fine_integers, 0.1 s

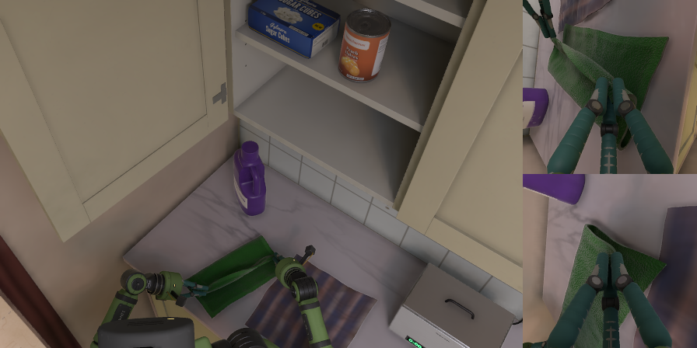R 413 -455 50, 82 -2 -58, -28 -88 -38, 5. L 397 -193 49, -18 -82 -54, -82 43 -38, 8. Camera -307 -61 1534, 56 -25 -79, -39 -92 2
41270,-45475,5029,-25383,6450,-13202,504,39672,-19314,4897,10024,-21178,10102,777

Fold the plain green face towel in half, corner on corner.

40110,-45730,4230,-25161,6794,-13099,125,38845,-19456,4132,9659,-21577,10334,716
